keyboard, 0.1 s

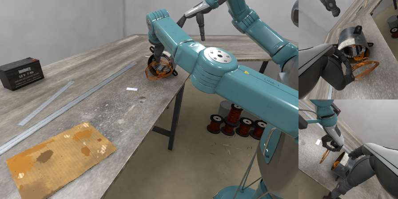R 184 170 783, 0 100 0, -90 0 44, 96, tips 15 -12 123, 21 106 124, 4 106 125. L 53 287 761, 0 100 5, -3 5 -100, 0, tips 17 -38 106, 20 -51 108, 6 -45 63. Camera 405, 3 54 84, 100 -5 0

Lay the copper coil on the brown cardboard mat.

L> a3 s4 q1
